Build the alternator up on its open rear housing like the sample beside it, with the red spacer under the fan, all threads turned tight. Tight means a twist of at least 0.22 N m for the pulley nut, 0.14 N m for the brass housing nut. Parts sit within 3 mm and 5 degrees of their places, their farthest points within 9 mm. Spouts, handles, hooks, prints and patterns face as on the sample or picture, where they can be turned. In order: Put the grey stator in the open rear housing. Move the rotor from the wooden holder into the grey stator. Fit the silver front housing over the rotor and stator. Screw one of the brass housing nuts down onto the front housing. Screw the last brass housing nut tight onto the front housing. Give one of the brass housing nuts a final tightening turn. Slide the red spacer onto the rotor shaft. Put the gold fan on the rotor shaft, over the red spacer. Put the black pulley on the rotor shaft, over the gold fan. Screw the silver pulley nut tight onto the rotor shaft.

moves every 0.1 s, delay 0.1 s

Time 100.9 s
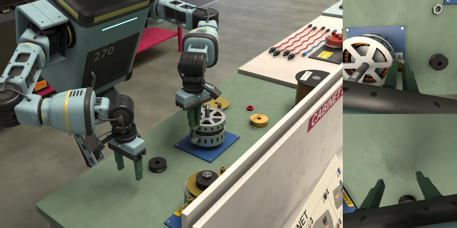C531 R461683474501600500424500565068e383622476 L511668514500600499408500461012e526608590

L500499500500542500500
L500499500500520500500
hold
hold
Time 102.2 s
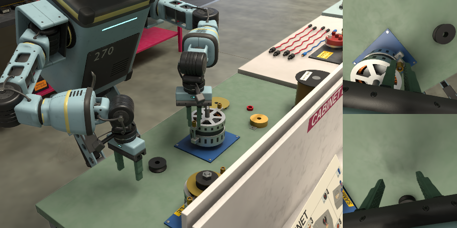C531 R461683474501600500424500565068e383622476 L511667514500600499400500508026e526608590

hold
L500501500500489501500
L500500500500467500500
L500500500500452500500
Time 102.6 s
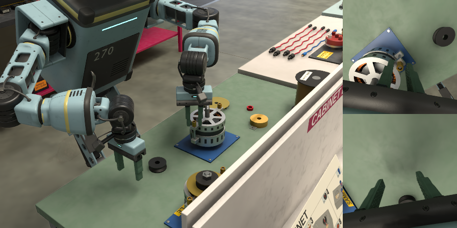C531 R461683474501600500424500565068e383622476 L511668514500600499401500485026e526608590

L500500500500447500500
L500500500500446500500
L500500500500446500500
L500500500500447500500
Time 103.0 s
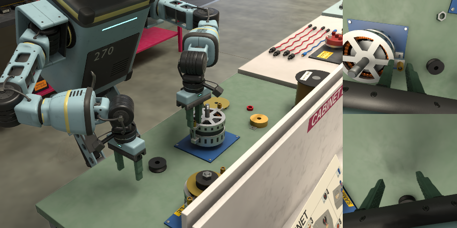C531 R461683474501600500424500565068e383622476 L511667514500600499442499419026e527608591

L500500500500447500500
L500500500500446501500
L500500500501446501500
L500500500501446500500
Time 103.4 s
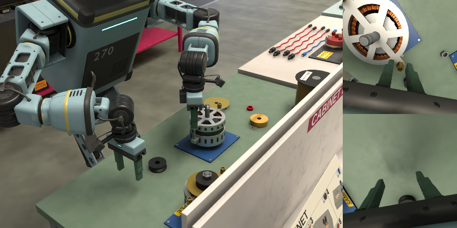C531 R461683474501600500424500565068e383622476 L511667514500600499519499402026e527609591

L499500500500447500500e500496499
L500500500500447500500
L501500500500446500500
L500501500501446500500
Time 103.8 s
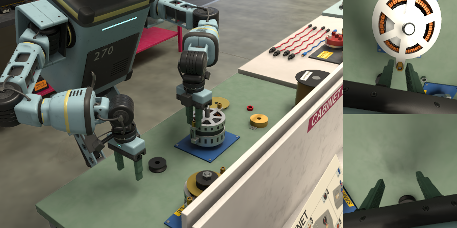C531 R461683474501600500424500565068e383621476 L511668514500600499584499445026e527608591

L500500500501447500500
L499499500500447500500
L500500500500446500500
L500500500500446500500
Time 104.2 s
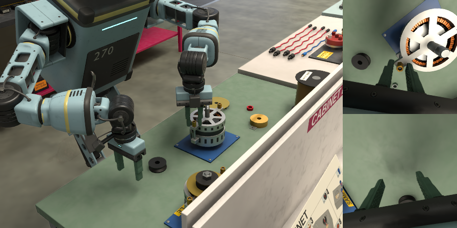C531 R461683474501600500424500565068e383621476 L511668514500600499597500523026e526608591

L500500500500447500500
L500500500501447500500
L500500500501446500500
L500500500500446500500
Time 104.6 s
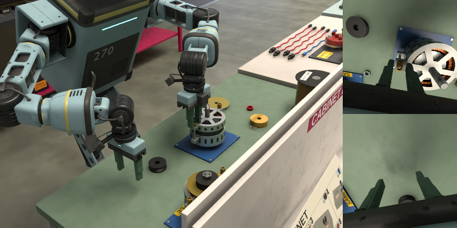C531 R461683474501600500424500565068e383621476 L511668514500600499551501586026e526608590

L500500500500447500500
L500500500501447500500
L500500500501446500500
L500500500500458500500
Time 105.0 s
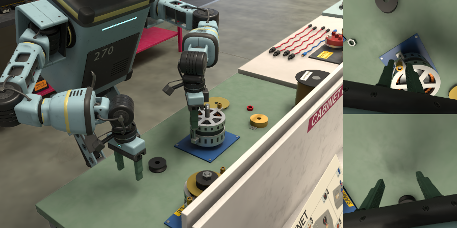C531 R461683474501600500424500565068e383621476 L510667514500600499466501594026e526609590

L500500500500480500500
hold
hold
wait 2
L500501500
